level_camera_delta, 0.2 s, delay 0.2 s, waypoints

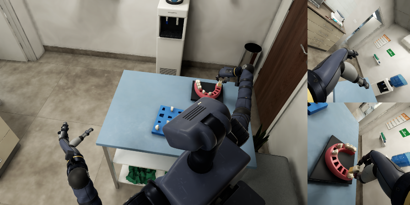R 459 1017 1096, 2 95 32, -89 -13 43, 10, tips 15 29 124, 16 64 125, 7 45 63, -10 42 56, -22 42 51. L -312 769 536, 25 5 97, 97 -5 -25, 96, tips 15 12 123, 21 -106 124, 4 -106 125, -13 -107 122, -28 -104 102. Base. Camera 1997, 1 75 66, 100 -1 0

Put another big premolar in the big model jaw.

R501519501500500500490t503518495i502483494m500500500r500500500l501499501 L500500500 B500500500
